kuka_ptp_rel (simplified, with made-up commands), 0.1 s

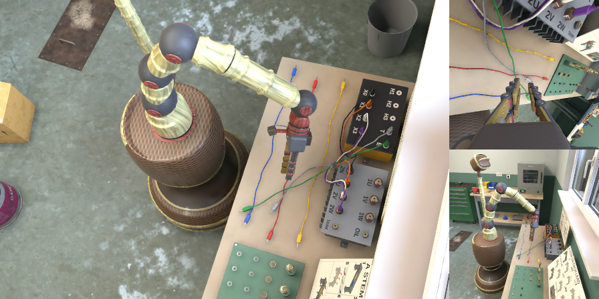R joints 11 14 9 108 -37 60 5, 495 -235 122, -18 -50 -85, 15 -87 48, 19. Torso joints 31. Camera 609 -799 1788, -19 35 -92, 98 9 -17

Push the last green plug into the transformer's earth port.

PTP_REL {A1 3.44, A2 -0.33, A3 0.15, A4 1.01, A5 1.90, A6 -0.80, A7 -7.86}
